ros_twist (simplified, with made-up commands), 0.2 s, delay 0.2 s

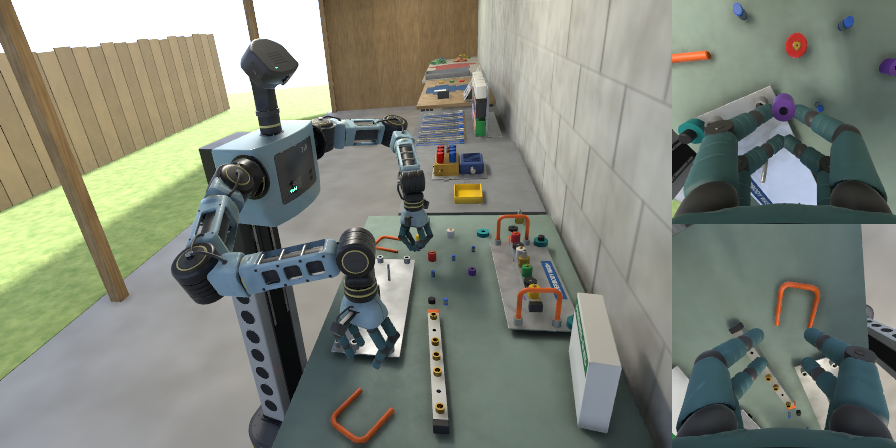R 473 -402 1033, 0 0 -100, -99 16 0, 41, tips 19 -28 131, 19 29 131, -19 28 131, -19 -28 131. L 394 188 935, 0 1 -100, 98 -21 0, 16, tips 19 16 130, 19 -17 131, -19 -5 127, -19 5 127. Base. Camera 754 -967 1607, -44 79 -43, 89 43 -12

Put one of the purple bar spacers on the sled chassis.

right_twist: {linear: {x: 0.000, y: -0.002, z: -0.001}, angular: {x: 0.00, y: 0.00, z: 0.00}}
right_gripper: {position: 0.041}
right_thumb: {thumb_x: 0.000, thumb_y: 0.000, thumb_z: 0.000}
right_index: {index_x: 0.000, index_y: 0.000, index_z: 0.000}
right_middle: {middle_x: 0.000, middle_y: 0.000, middle_z: 0.000}
right_ring: {ring_x: 0.000, ring_y: 0.000, ring_z: 0.000}
left_twist: {linear: {x: -0.019, y: -0.291, z: 0.030}, angular: {x: 0.00, y: 0.00, z: 0.00}}
left_gripper: {position: 0.001}
left_thumb: {thumb_x: 0.000, thumb_y: 0.000, thumb_z: 0.000}
left_index: {index_x: 0.000, index_y: 0.000, index_z: 0.000}
left_middle: {middle_x: 0.000, middle_y: 0.000, middle_z: 0.000}
left_ring: {ring_x: 0.000, ring_y: 0.000, ring_z: 0.000}
cmd_vel: {linear: {x: 0.000, y: 0.000}, angular: {z: 0.00}}
